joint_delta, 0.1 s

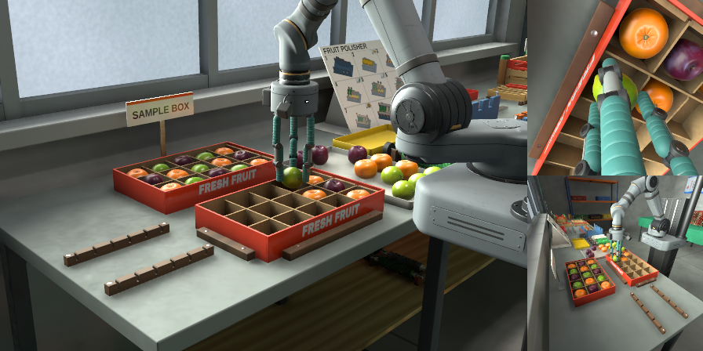R joints -49 55 26 111 -14 51 -1, 499 83 71, -1 0 -100, -32 -95 1, 48. Torso joints 693. Base. Camera -337 1021 497, 66 -67 -33, -71 -71 1

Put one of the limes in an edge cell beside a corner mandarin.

R495507515510513467504498
